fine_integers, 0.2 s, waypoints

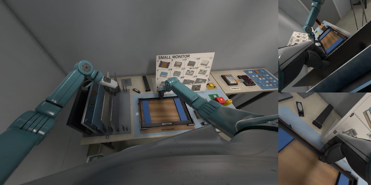R 471 -313 25, -32 12 -94, 92 -18 -34, 15, tips 15 32 125, 21 62 126, 4 61 125. L 474 40 212, 0 2 -100, 18 98 2, 0, tips 16 -41 124, 22 -52 125, 5 -53 124. Base. Head -16 54. Camera 95 -20 714, 56 -16 -81, -27 -96 0
47118,-31281,2480,-21917,-17927,2526,1468,1535,3173,12458,2071,6154,12555,373,6129,12490,47401,3999,21150,-2872,-31268,-290,0,1553,-4058,12389,2178,-5210,12546,460,-5299,12429,0,0,0,-2723,9512

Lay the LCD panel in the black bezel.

47116,-31281,2932,-21919,-17928,2523,1488,1524,3150,12485,2053,6201,12551,375,6104,12495,47399,3997,21605,-2885,-31272,-285,0,2031,-7514,10453,1826,-2715,11182,512,-4216,11854,-4,-1,0,-2728,9509
